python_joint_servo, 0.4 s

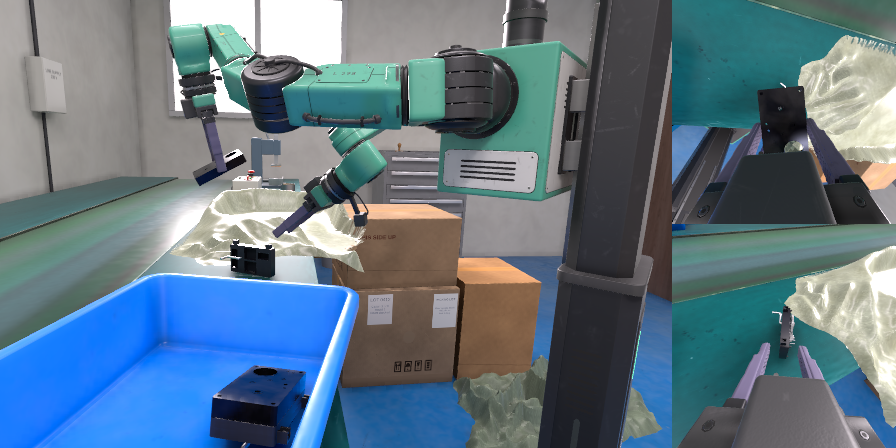R joints 97 1 -107 97 -138 70 -83, 465 130 112, 74 21 -64, 27 -96 0, 41. L joints 86 30 -54 61 83 -110 90, 577 213 250, 0 -26 -97, 87 -48 13, 63. Torso joints 695. Camera -173 752 302, 61 -76 -20, -78 -63 2
right.servo_j([1.692, 0.009, -1.875, 1.689, -2.414, 1.226, -1.448])
right.gripper.move(0.041)
left.servo_j([1.496, 0.527, -0.948, 1.057, 1.448, -1.916, 1.572])
left.gripper.move(0.063)
torso.move(0.695)

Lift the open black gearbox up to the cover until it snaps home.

right.servo_j([1.685, 0.007, -1.880, 1.671, -2.418, 1.213, -1.454])
left.gripper.move(0.053)
